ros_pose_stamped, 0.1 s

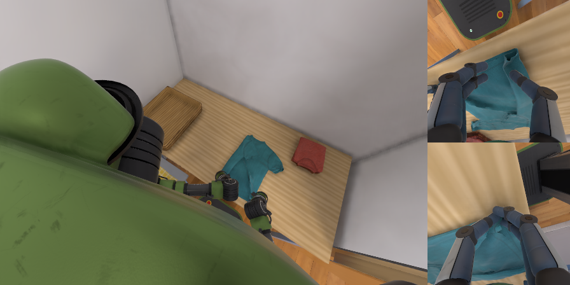R 271 -112 21, 0 4 -100, -96 28 1, 0, tips 0 -5 145, 12 -1 144, -12 6 148. L 261 83 56, 9 -5 -99, 48 88 0, 36, tips 0 27 145, 12 -27 147, -12 -26 147. Base. Camera 84 34 924, 38 25 -89, 55 -84 0
right_pose: {position: {x: 0.2712, y: -0.1121, z: 0.0208}, orientation: {x: -0.598, y: 0.801, z: 0.014, w: 0.012}}
right_gripper: {position: 0.0000}
right_thumb: {thumb_x: 0.0000, thumb_y: -0.0053, thumb_z: 0.1453}
right_index: {index_x: 0.0115, index_y: -0.0014, index_z: 0.1443}
right_middle: {middle_x: -0.0115, middle_y: 0.0057, middle_z: 0.1478}
left_pose: {position: {x: 0.2613, y: 0.0834, z: 0.0564}, orientation: {x: 0.245, y: 0.968, z: -0.014, w: 0.049}}
left_gripper: {position: 0.0365}
left_thumb: {thumb_x: 0.0000, thumb_y: 0.0273, thumb_z: 0.1451}
left_index: {index_x: 0.0115, index_y: -0.0266, index_z: 0.1466}
left_middle: {middle_x: -0.0115, middle_y: -0.0259, middle_z: 0.1468}
base: {forward: 0.0000, left: 0.0000, turn_left: 0.000}

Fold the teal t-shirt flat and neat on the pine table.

right_pose: {position: {x: 0.2712, y: -0.1120, z: 0.0208}, orientation: {x: -0.598, y: 0.801, z: 0.014, w: 0.012}}
right_thumb: {thumb_x: 0.0000, thumb_y: 0.0178, thumb_z: 0.1317}
right_index: {index_x: 0.0115, index_y: -0.0133, index_z: 0.1375}
right_middle: {middle_x: -0.0115, middle_y: -0.0162, middle_z: 0.1367}
left_pose: {position: {x: 0.2640, y: 0.0834, z: 0.0672}, orientation: {x: 0.245, y: 0.968, z: -0.014, w: 0.048}}
left_gripper: {position: 0.0364}
left_thumb: {thumb_x: 0.0000, thumb_y: 0.0274, thumb_z: 0.1451}
left_index: {index_x: 0.0115, index_y: -0.0265, index_z: 0.1467}
left_middle: {middle_x: -0.0115, middle_y: -0.0257, middle_z: 0.1468}
base: {forward: 0.0001, left: -0.0001, turn_left: 0.000}
